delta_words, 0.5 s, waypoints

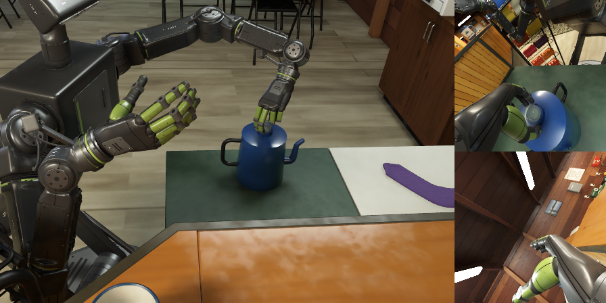R -88 348 618, 52 -47 72, 69 -27 -67, 96, tips 15 -12 123, 21 106 124, 4 106 125, -13 107 122, -28 104 102. L 156 706 1055, -1 100 0, 55 0 84, 48, tips 15 -15 125, 24 -78 125, 6 -79 125, -10 -40 66, -22 -39 59. Base. Camera 909, 3 61 79, 100 -6 0

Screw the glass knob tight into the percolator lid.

R right 0 tipaway 0 L right 1 up 2 near 2 ccw 24 close 1t500499500i500500500m500501500r500500500l500500500 B500500500
